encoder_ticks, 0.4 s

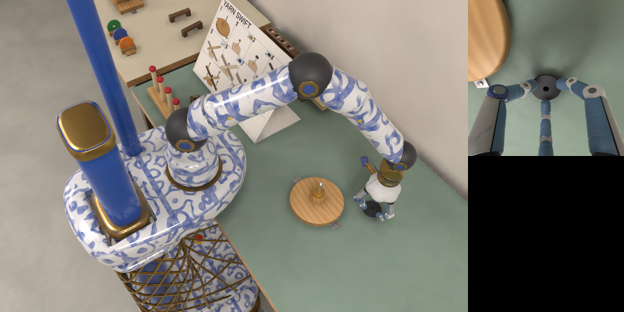R joints 35 49 -7 89 8 43 -10, 459 -332 25, -1 1 -100, 81 -59 -1, 37, tips 0 -25 146, 24 14 146, -24 14 146. Torso joints 586. Base. Camera -178 -639 1103, 29 51 -81, 85 -52 -2
2444,2604,1964,3060,2142,2541,1937,37,0,-25,146,24,14,146,-24,14,146,586,0,0,2048

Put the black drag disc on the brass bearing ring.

2443,2602,1963,3060,2141,2543,1938,22,0,-17,143,14,8,142,-14,7,142,586,0,0,2048
